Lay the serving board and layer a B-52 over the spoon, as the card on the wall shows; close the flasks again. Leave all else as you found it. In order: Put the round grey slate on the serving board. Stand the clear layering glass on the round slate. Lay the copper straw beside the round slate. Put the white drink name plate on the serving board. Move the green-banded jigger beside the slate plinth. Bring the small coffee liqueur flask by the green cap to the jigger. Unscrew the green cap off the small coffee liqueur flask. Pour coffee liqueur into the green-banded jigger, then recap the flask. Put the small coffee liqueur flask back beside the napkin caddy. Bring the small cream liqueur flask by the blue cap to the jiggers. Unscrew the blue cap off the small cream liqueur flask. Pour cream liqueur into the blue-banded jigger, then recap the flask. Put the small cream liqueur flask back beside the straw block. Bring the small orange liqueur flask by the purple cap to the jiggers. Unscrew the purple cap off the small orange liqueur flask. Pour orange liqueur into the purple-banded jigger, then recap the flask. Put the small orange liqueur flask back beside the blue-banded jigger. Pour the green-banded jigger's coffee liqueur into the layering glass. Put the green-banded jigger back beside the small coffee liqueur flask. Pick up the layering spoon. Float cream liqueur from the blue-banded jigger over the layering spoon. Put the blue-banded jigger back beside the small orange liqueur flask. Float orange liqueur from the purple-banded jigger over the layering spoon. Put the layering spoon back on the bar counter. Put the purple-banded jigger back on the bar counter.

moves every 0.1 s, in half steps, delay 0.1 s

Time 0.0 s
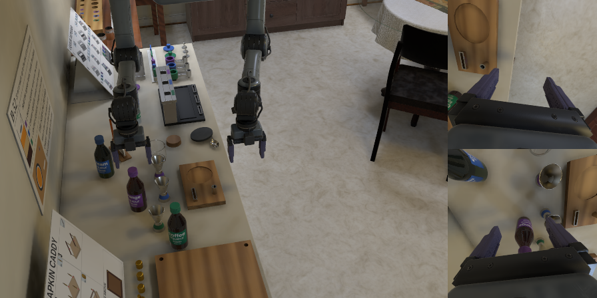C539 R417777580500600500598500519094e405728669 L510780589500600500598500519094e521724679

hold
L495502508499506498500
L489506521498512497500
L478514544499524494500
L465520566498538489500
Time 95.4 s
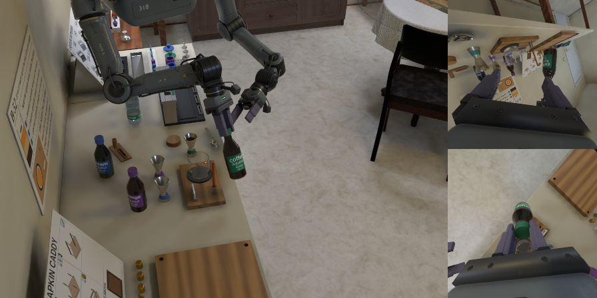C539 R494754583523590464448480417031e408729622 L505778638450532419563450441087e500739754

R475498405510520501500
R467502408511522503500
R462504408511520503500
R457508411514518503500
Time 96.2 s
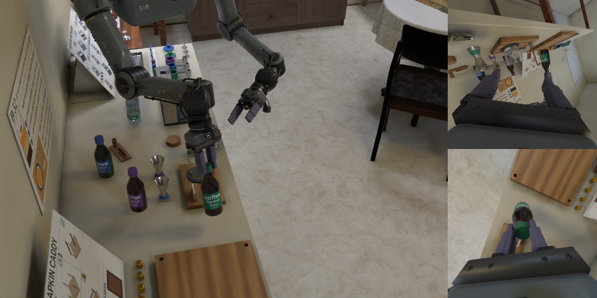C539 R476758544510597480426494433031e420719616 L505778638450532419563450441087e500739754

R437526428518514506500e510458459
R433530433519514507500e507450454
R435532439517512508500e502444450
R446536454513508506500e500450458
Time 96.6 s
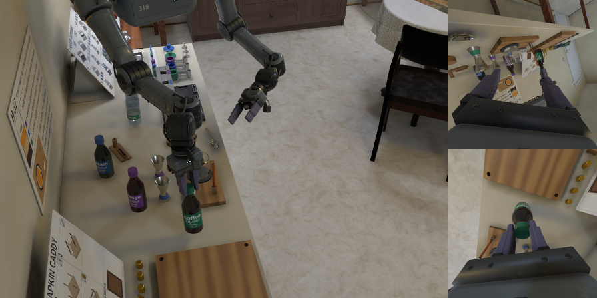C539 R462766529503600494419499441031e422708606 L505778638450532419563450441087e500739754

R463536471508506502500e499460468
R483530487e498480482
R497520495e500492493
R502510499e501498497
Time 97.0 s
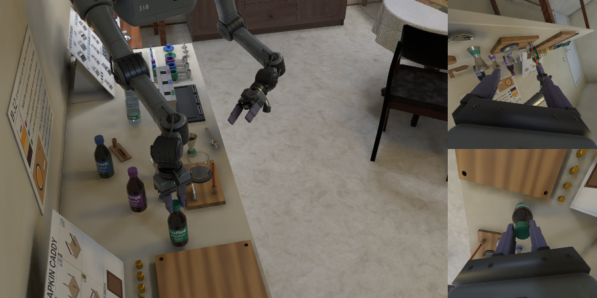C539 R456773523501600500417501444031e422702602 L505778638450532419563450441087e500739754

Re499500498
R500496500501500502500e497502499
hold
R499498498
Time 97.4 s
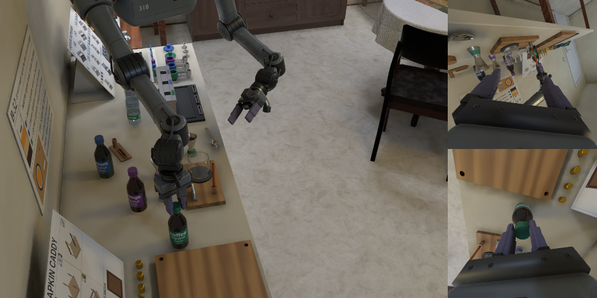C539 R456774523500600500417500444031e422702602 L505778638450532419563450441087e500739754

hold
hold
R500500500500500500515
hold
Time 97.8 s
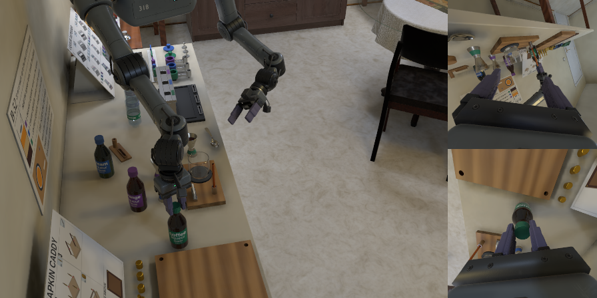C539 R456774523500600500417500444031e422702602 L505778638450532419563450441087e500739754

hold
hold
hold
hold
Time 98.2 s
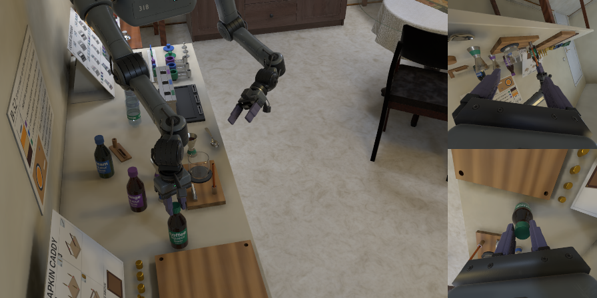C539 R456774523500600500417500444045e422702602 L505778638450532419563450441087e500739754

R500500500
hold
hold
hold
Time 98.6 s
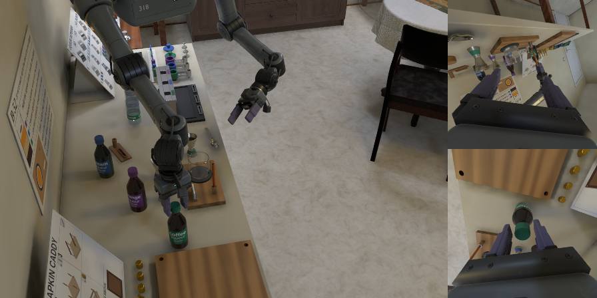C539 R456774523500600500417500444046e422702602 L505778638450532419563450441087e500739754

hold
R497500499
hold
R498500501
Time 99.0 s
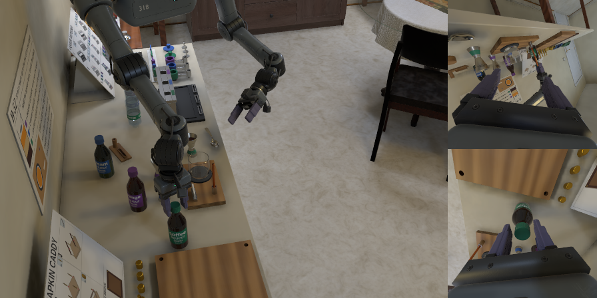C539 R455774523500600500417500444046e422702602 L505778638450532419563450441087e500739754

hold
hold
R500486500
R500470500
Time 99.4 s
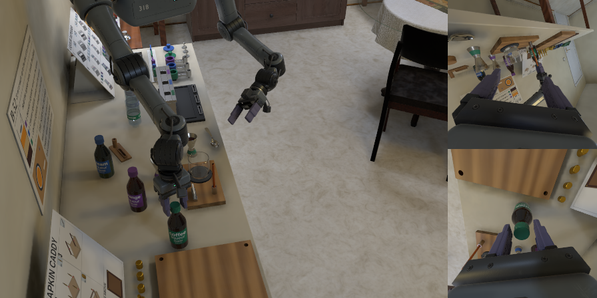C539 R455774523500600500417500444046e422703602 L505778638450532419563450441087e500739754

R501448502
R507436507499498503500
R532452525497496507500
R554476542496494509500
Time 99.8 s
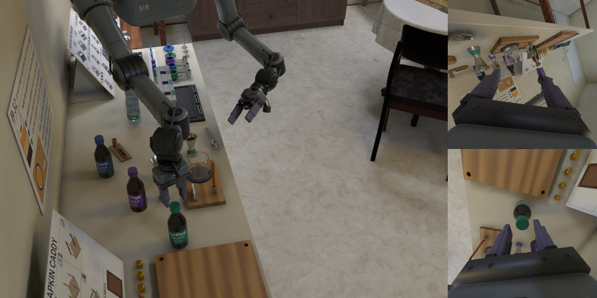C539 R457762524499600499417499444046e422704603 L505778638450532419563450441087e500739754

R548492541496494509500
R531494523497496507500
R512496509e502504503
R505498504
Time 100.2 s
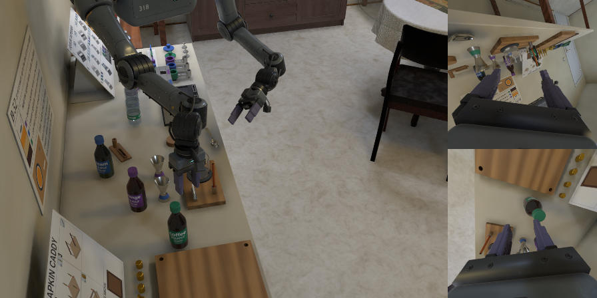C539 R466760532493600496420492441046e425705605 L505778638450532419563450441087e500740754

hold
hold
R500498500
R500490500e500488500 L500490500e496490498
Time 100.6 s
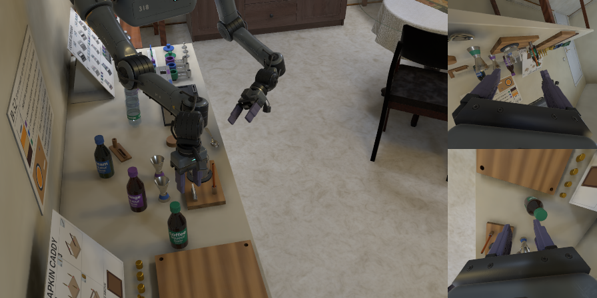C539 R466760532494600496420493441046e425705606 L505778638450532419563450441087e500740754

R499474498e500472500 L500474500e496474498
R501458497e500460500 L502460499e497462499
R500452500e499458498 L502452499e498458501
R500452500e499458498 L500452500e499458503
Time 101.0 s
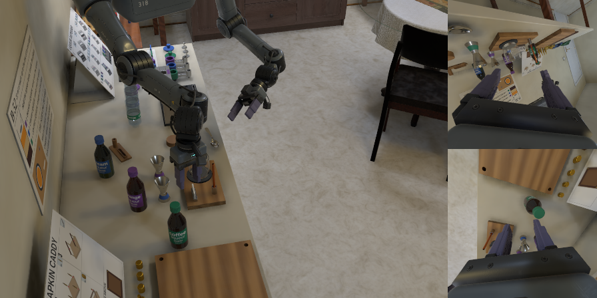C539 R466753532494600496420493441046e424697605 L505771638450532419563450441087e500732754

R500458500e500460500 L498458501e501460502
R500472500e502462503 L500472500e501462497
Re502478503 L500488500e501478497
hold
